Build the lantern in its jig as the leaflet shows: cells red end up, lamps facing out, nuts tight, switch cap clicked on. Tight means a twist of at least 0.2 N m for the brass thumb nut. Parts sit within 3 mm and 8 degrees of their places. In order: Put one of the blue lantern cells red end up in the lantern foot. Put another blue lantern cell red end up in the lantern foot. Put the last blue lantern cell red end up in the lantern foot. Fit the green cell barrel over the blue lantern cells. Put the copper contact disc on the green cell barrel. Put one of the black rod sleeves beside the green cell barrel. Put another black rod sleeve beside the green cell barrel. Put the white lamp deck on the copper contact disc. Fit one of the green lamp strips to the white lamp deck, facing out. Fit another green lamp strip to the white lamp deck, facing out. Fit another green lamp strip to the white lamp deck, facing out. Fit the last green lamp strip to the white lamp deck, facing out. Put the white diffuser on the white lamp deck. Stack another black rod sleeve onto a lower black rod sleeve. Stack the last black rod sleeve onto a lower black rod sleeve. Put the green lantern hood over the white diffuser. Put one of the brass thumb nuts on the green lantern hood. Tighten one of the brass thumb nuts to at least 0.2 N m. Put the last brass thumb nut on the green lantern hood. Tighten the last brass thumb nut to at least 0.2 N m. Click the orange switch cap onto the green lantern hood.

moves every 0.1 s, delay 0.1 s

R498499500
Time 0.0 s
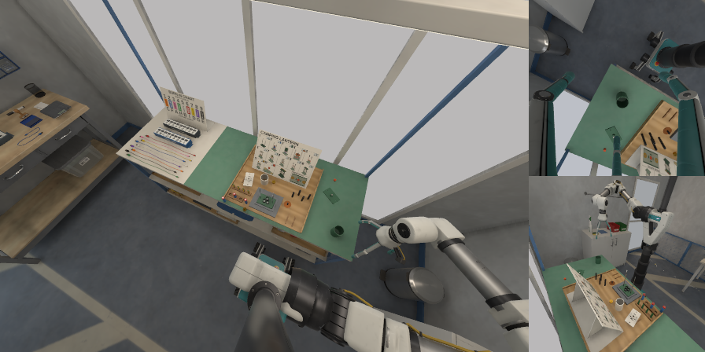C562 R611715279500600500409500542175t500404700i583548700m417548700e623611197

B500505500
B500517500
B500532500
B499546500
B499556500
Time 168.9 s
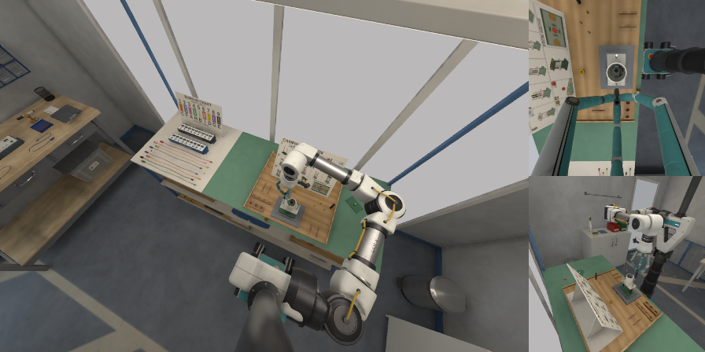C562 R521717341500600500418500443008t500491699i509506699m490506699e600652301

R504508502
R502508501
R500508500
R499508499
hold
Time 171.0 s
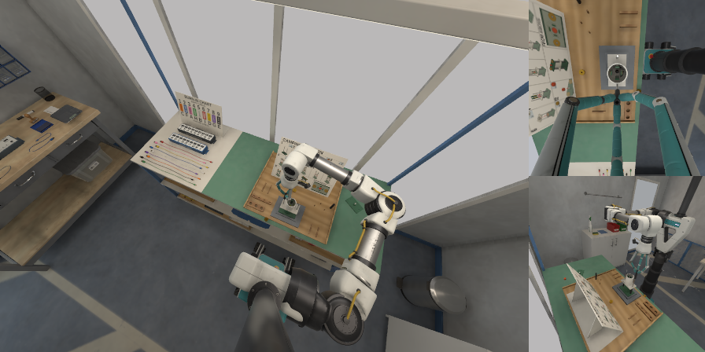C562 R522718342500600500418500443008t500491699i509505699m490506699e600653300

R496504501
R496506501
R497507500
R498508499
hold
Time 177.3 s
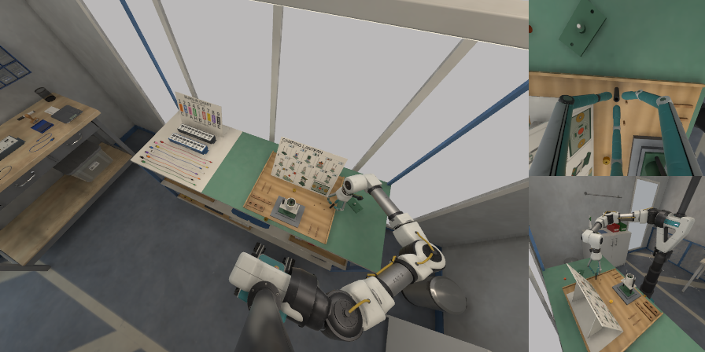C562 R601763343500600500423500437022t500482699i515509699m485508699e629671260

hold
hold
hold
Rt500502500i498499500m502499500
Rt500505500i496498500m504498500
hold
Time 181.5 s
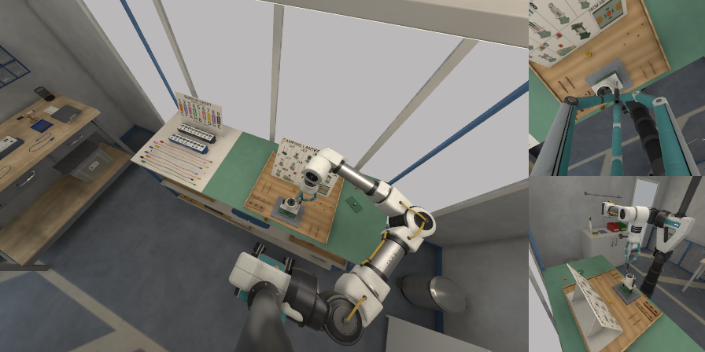C562 R541713332500600500508500400008t500490699i509506699m491505699e615650286

hold
R498501500
R498503500
R499505500
R499505499
R499505499
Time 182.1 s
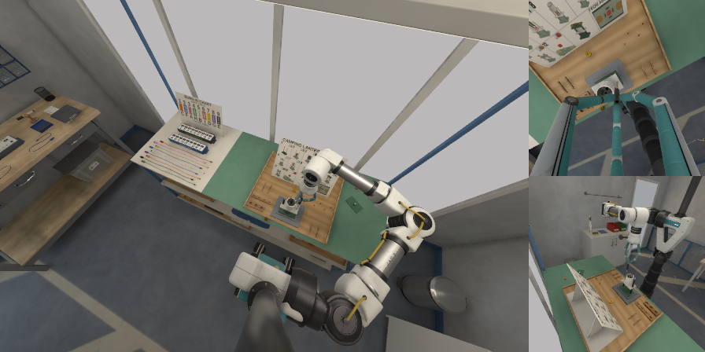C562 R541714333500600500508500400008t500490699i509506699m491505699e615651286

R498504499
R498505499
R498505499
hold
R499502500
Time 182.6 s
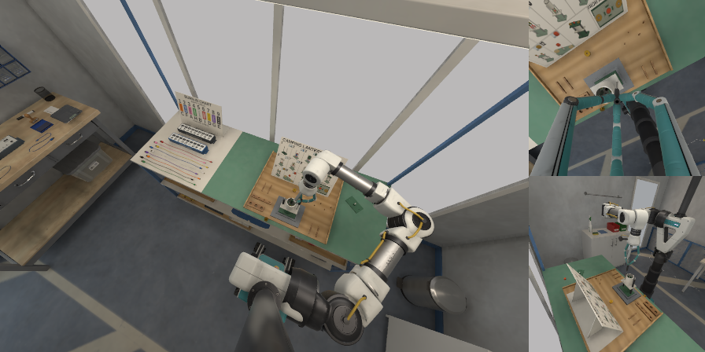C562 R541716332500600500508500400008t500490699i509506699m491505699e615652286

R499500500
hold
hold
R500502499
R500505498
R501507498
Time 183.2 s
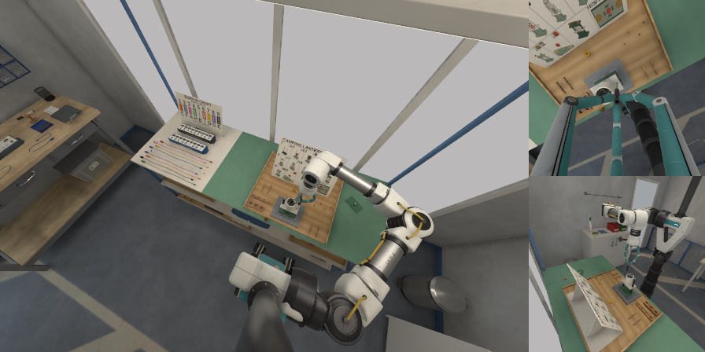C562 R541717332500600500508500400008t500490699i509506699m491505699e616652285

R500507499
R499507499
R498508500e503501497
Re502499498
R498503500
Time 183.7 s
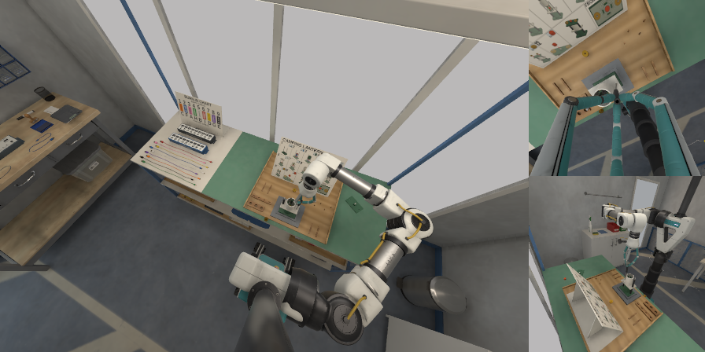C562 R541721332500600500508500400008t500490699i509506699m491505699e616653285

R498500499
hold
hold
R497504500
R496511500
R495521500
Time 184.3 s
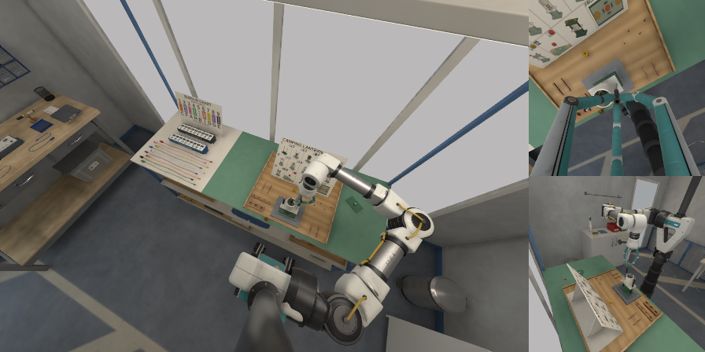C562 R541722332500600500508500400008t500490699i509506699m491505699e616653285

R496527500
R498530500
R499529500
R499525499
R499519499
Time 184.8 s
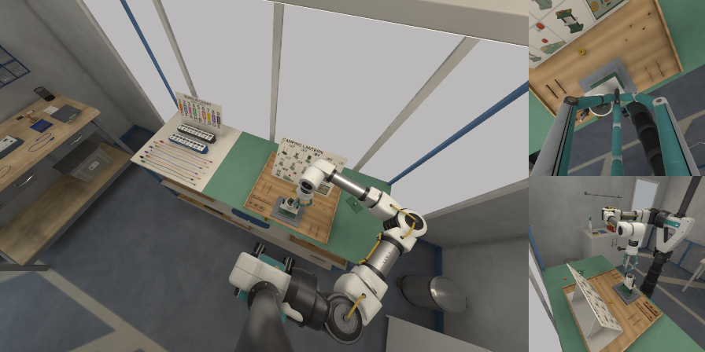C562 R541734333500600500508500400008t500490699i509506699m491505699e615660285

R498513499
R498509500
R498505500
Rt500505498i492495497m506496498
Rt500502499i497498499m502498499
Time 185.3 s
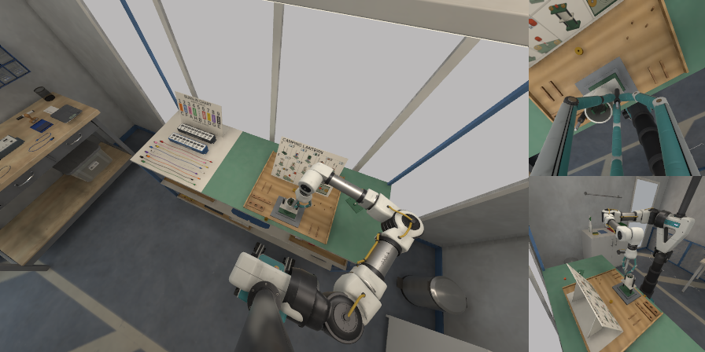C562 R540738333500600500508500400008t500490699i509506699m491505699e615662285

Rt500499500i501500500m499500500
Rt500499500i501501500m499501500
Rt500498500i502501500m499501500
Rt500498500i502501500m498501500
Rt500498500m498501500
Rt500498500
R499498499t500498500i501501500m499501500
R499491499m499501500
R499483500
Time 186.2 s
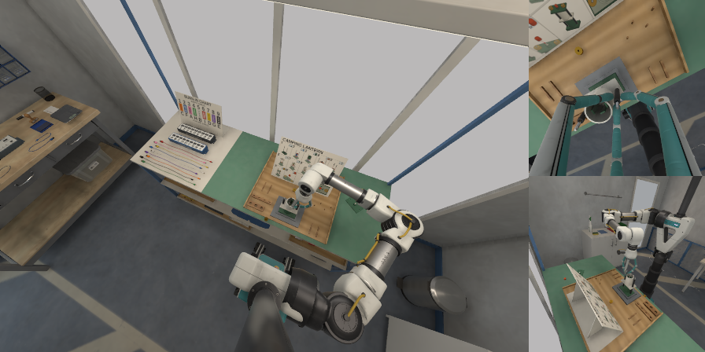C562 R540738332500600500508500400017t500485699i513508699m487507699e615662285

R498470500i501500500
R501462500500499500500
R514461502500495500500
R531469505500491500500t500496500i503502500m497502500
R549486508500487500500t500493500i505503500m494503500
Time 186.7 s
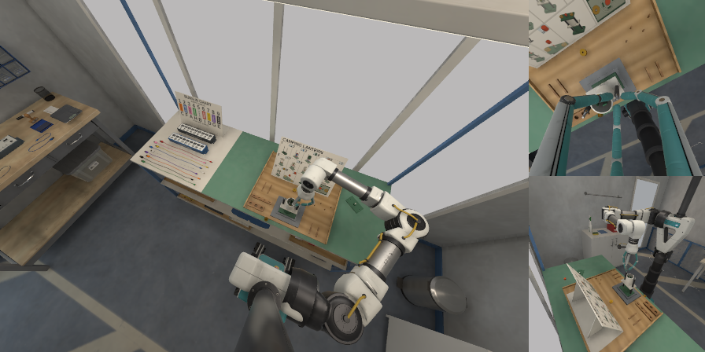C562 R543726333500600500511500401019t500485699i514508699m487508699e618655283

R559501509500485500500
R564513509500484500500
R565519510500484499500
R564522510500483499500
R564524510500483499500e514506472
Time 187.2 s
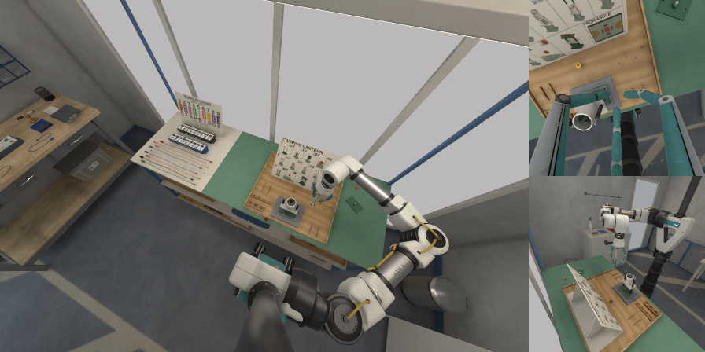C562 R568728337499600500532500405031t500478699i519511699m481511699e627657269

R563525510500483499500
R563526510501484499500
R562528509501484499500
R562528510501483500500
R561529509500483500500
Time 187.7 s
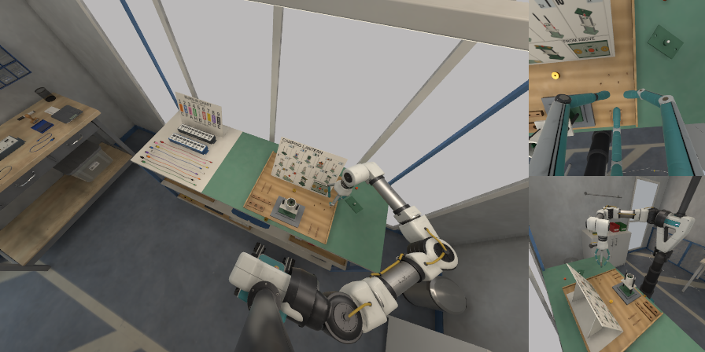C562 R595740342500600500554500416031t500478699i519511699m481511699e630662260

R561529510500483499500
R560531509501484499500
R560532509501483499500
R559534509501483499500
R557535509501483499500
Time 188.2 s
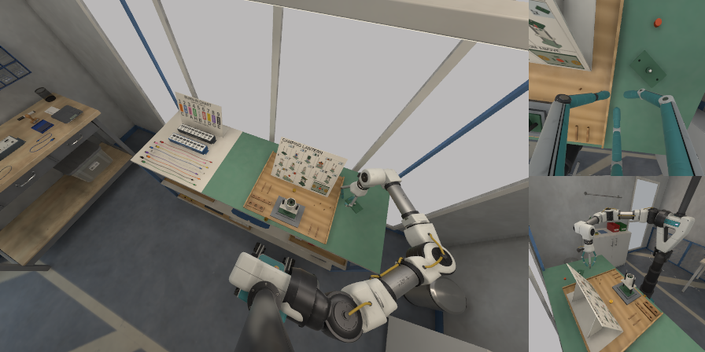C562 R620753346499600499573500431031t500478699i519511699m481511699e630667259

R551536508501485499500
R544535506501486499500
R532530504501489499500
R521525503501492499500
R510519502501495499500
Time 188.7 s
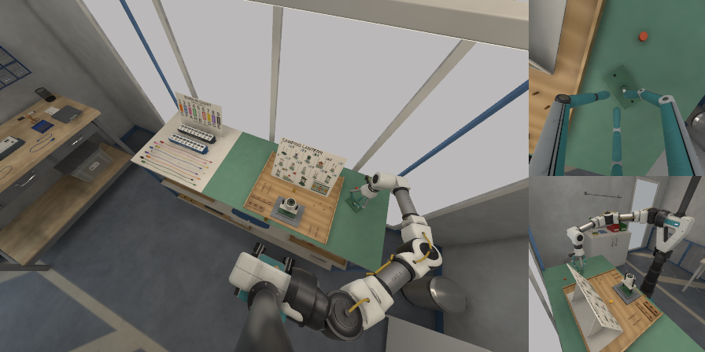C562 R640769349499600500586501448031t500478699i519511699m481511699e626674263

R504513501
R500507499500499499500
hold
R498500499
hold
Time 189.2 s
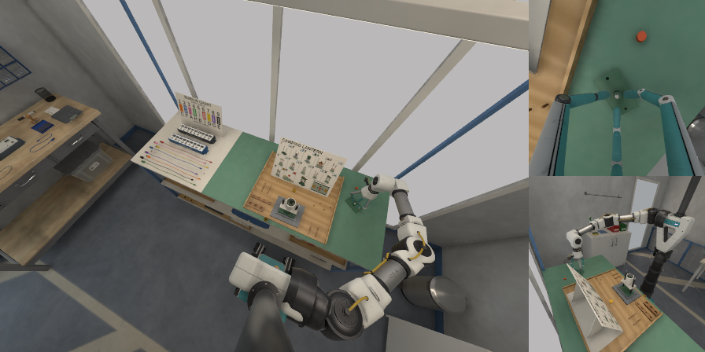C562 R642773349500600500587500450031t500478699i519511699m481511699e626676264

hold
R499504499
R499509499
R499514499
R499514499
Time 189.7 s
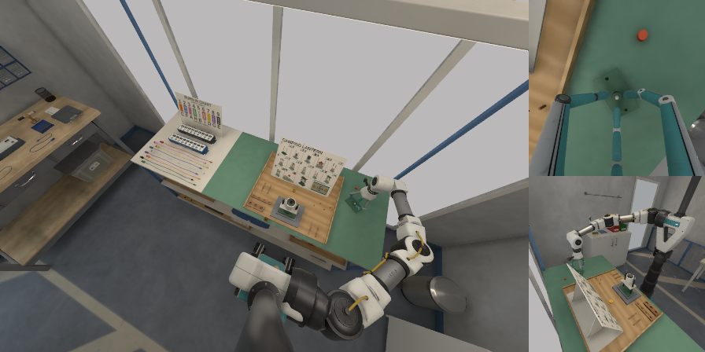C562 R642776349500600500587500450031t500478699i519511699m481511699e625677265

R499512499
R499509499
hold
hold
R498501499
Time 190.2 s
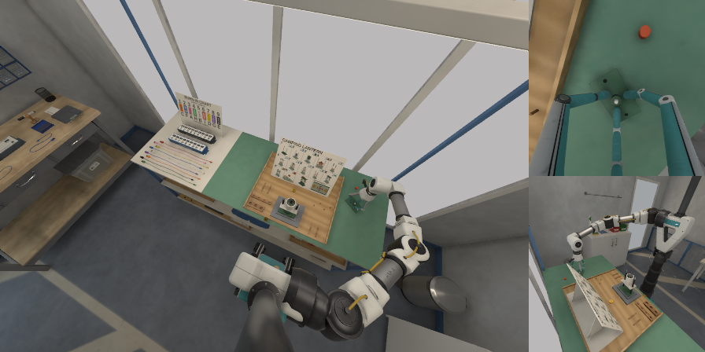C562 R643780349500600500587500450031t500478699i518511699m481511699e624679266

Rt500504501i497498501m504498501
hold
Rt500504500
R498502499500499500500t500506500i495497500m505497500
Rt500506500i495497500m505497500
Rt500505500i495497500m505497500
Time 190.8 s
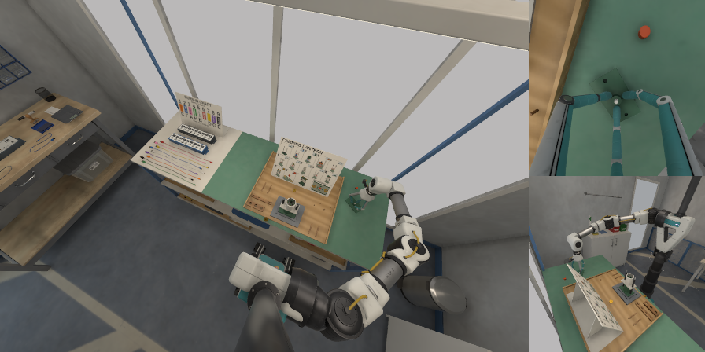C562 R643779350500600500587500450021t500484700i514509700m485508700e624679266

Rt500499500i495497500m501500500
Rt500505498i494496498m506496498
Rt500513495i485491493m516491493
Rt500522492i476487489m525486489
R498498499t500522491i475486488m526485488
R498490498t500521492
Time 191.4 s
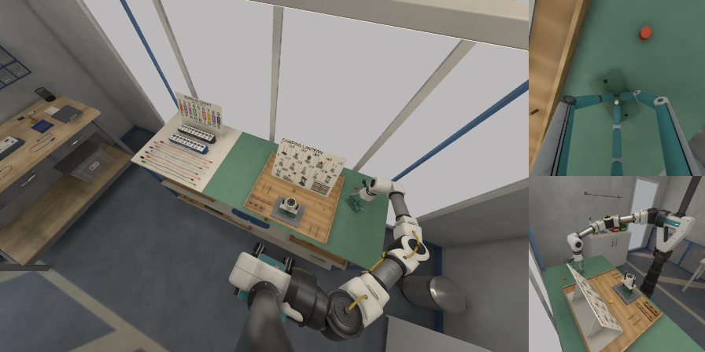C562 R643780350500600500587500451014t500487699i511507699m488507699e624679266

R498479498
R496466499
R487458498500498500500
R472454497500495500500
R458455495500492500500
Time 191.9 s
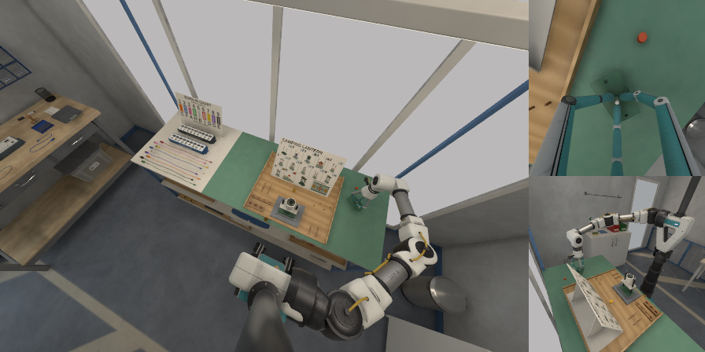C562 R639768349500600500588500452014t500487698i511507699m488508699e627673262

R448458494500491500500
R443462493499491500500e506482492
R441464493499491501500
R440466493499490501500
R440468492499490501500
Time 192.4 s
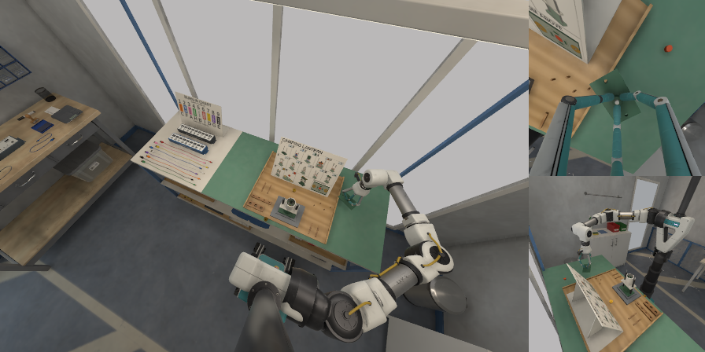C562 R617751346500600500593500464014t500487698i511507699m488508699e630665259

R439469493500490500500
R439470493500491500500
R438471493500491500500
R437472492499491501500
R437473493499491501500
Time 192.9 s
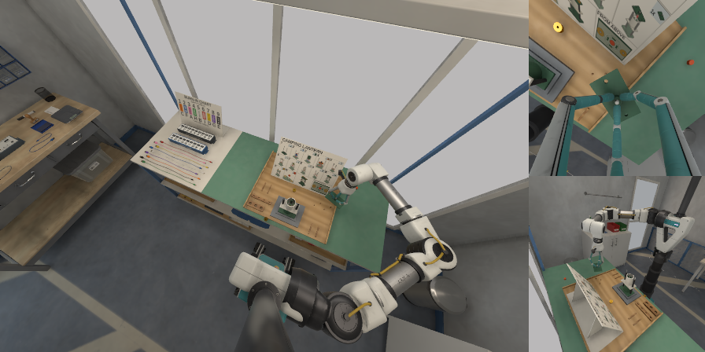C562 R592739344501600501598500478014t500487698i511507699m488508699e629661263

R437474493499491501500
R436475493500491500500e488488524
R436475492500491500500
R436477492500491500500
R436477492499490501500
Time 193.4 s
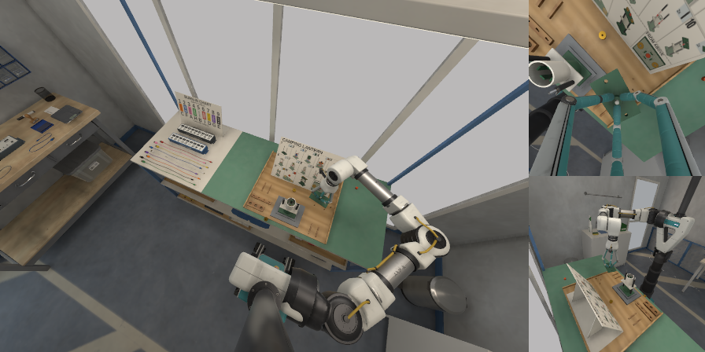C562 R566729341500600501600500491014t500487698i511507699m488508699e623656274

R435479492499490501500
R435481493500491500500
R437485493500491500500
R442490493500492500500t500519493i475486488m525484488
R452496494500493501500
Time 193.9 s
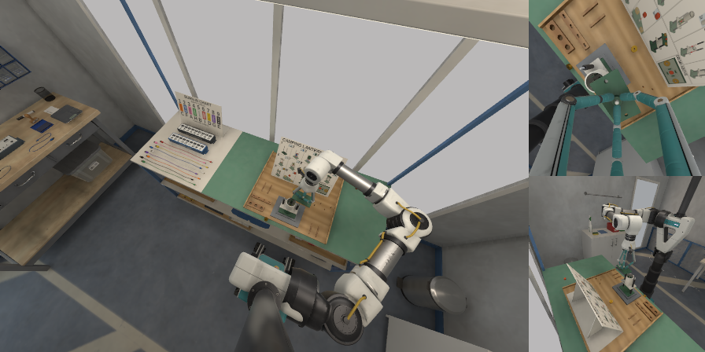C562 R538722338500600500600500505014t500487698i511507699m487507699e613653288

R465503495500495501500
R478507497
R489510498
R495508499500499500500
hold
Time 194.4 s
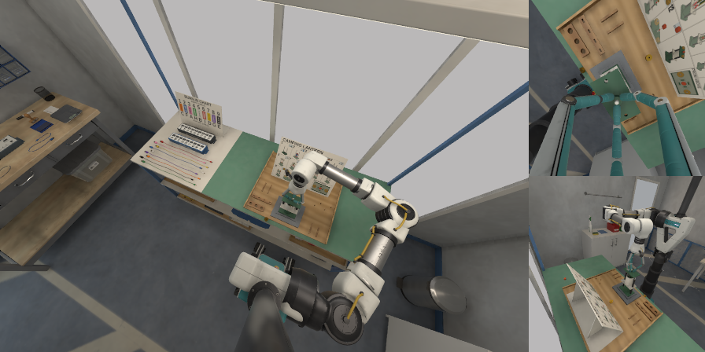C562 R531725337500600500600500509014t500487698i511507699m487507699e609655293

hold
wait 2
R499501499500499500500
R499502500500497499500
R499503500
R498502500
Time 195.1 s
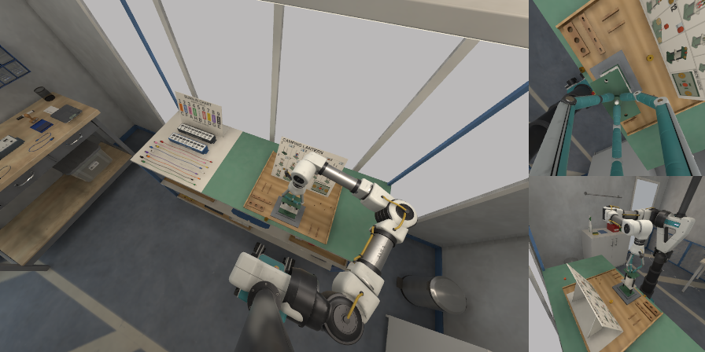C562 R531726337500600500599500511014t500487698i511507699m487507699e608655293

R498502500
R498503499
R499503499
R499504499
R499503500
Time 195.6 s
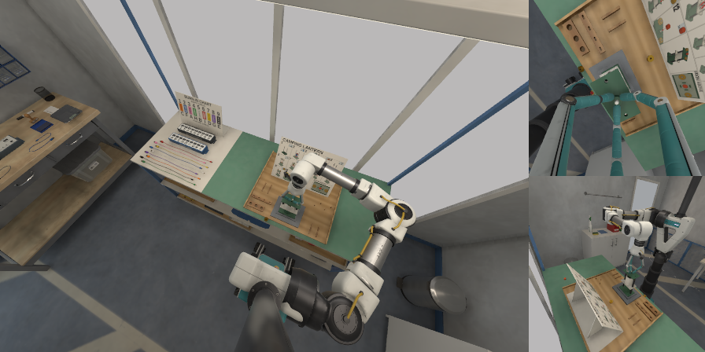C562 R531728337500600500599500512014t500487698i511507699m487507699e608656293

R498503500
R498502500
R498501499
hold
hold
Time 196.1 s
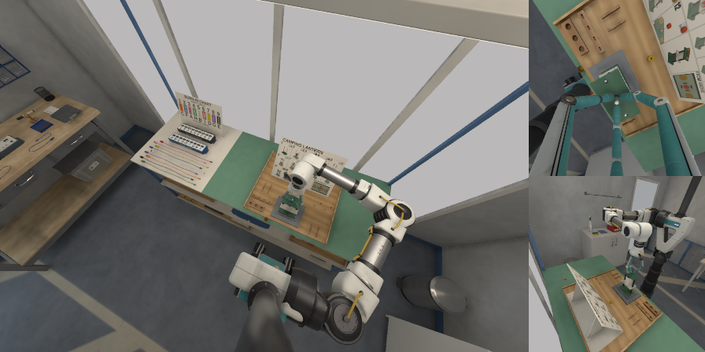C562 R531729337500600500599500512014t500487698i510507699m487507699e608657293

hold
R498502500
R498504500
R498506499
R498506499
R498507499
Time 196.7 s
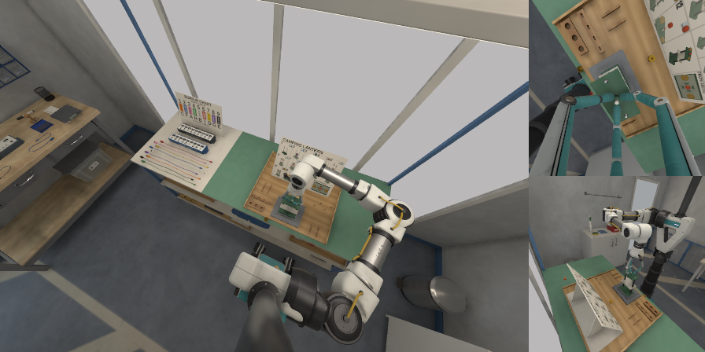C562 R531731337500600500599500512014t500487698i510507699m487507699e608658293

R499507500
R499505500
R499503500t499518494m526484488
hold
hold
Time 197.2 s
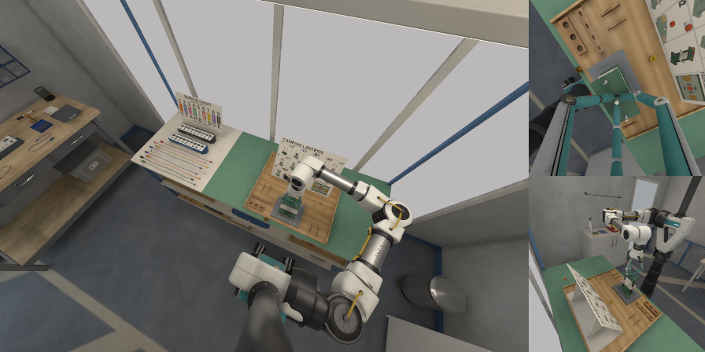C562 R531733337500600500599500512014t500487699i510507699m487507699e608659293

hold
Rt500510497i487493495m514492495
Rt500501500i500500501m500500501
Rt500499500i501500500m499500500
Rt500498500i501501500m499501500
Rt500498499i501501499m498501499
Rt500498500i502501500m498501500
Rt500497500i503502500m497502500
Rt500498500i504502500m497502500
Rm497502500
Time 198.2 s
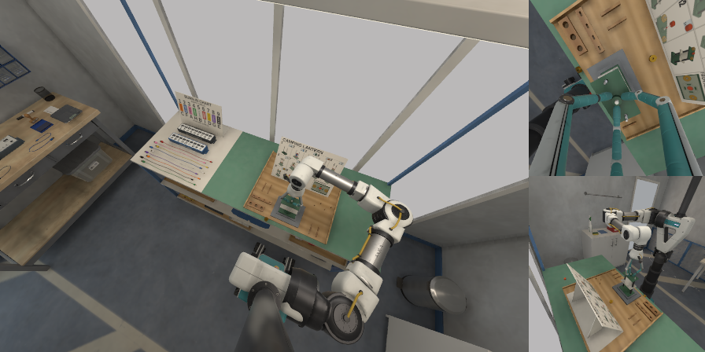C562 R531733337500600500599500512024t500482699i515509699m483509699e608659294

Rm498501500
R499496499i500500501
R499489500i499500500
R501484507500498500500i501500500m501500500
R505482518500495500500t500499501i501500500
R510490533500491500500t500494501i506503501m497502501
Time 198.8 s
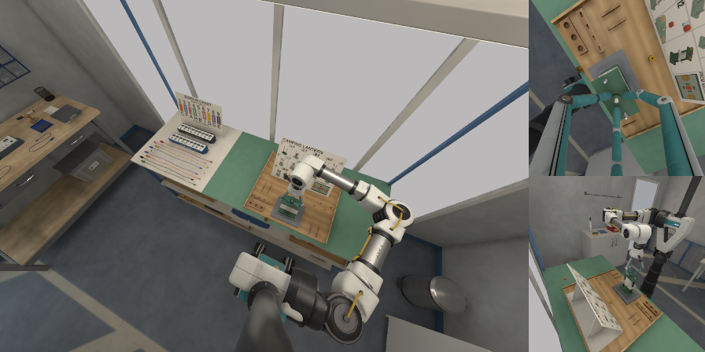C562 R532730338500600500599500513026t500482699i516510699m482510699e608657294

R515502546500488500500
R518517552500486500500i504502500
R518528553500486500500
R517537549501486500500t500499500
R516544544501486500500
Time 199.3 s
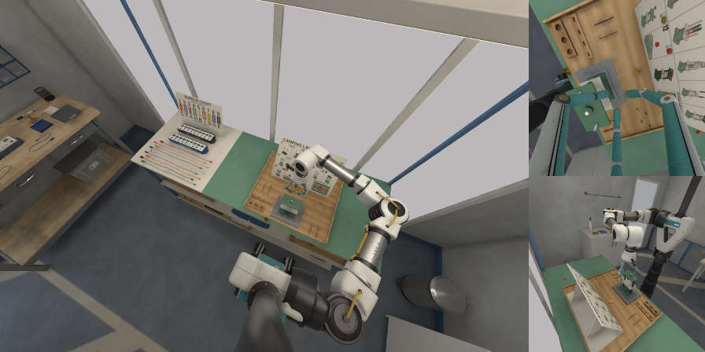C562 R538734357500600499595501530036t500476700i521512699m479512700e602660298

R513551537501485500500
R511556530501485500500
R508556523502486500500
R505553516502487500500
R502545509502489500500
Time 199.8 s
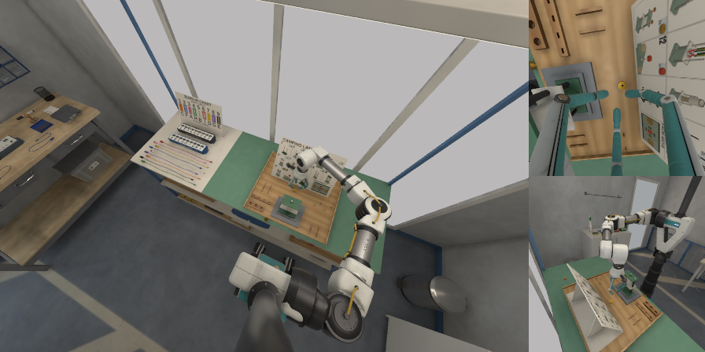C562 R544756371499600499587501549037t500475700i521512699m479512700e596672301

R500535504501492500500
R499526501501495499500
R499518500501497499500
R499512500
hold
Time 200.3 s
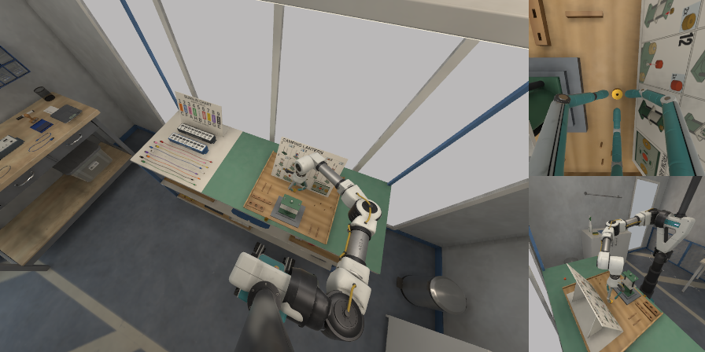C562 R545770373500600500582500558037t500475700i521512699m479512700e593677301

hold
R499499499500500500500
hold
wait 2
R498504500
R498509500
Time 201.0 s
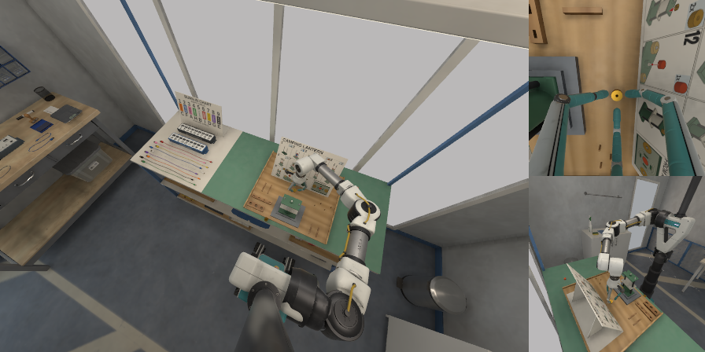C562 R545771373500600500582500558037t500475700i521513699m479512700e593678301

R498514500
R499515500
R499513500
R499509499
hold
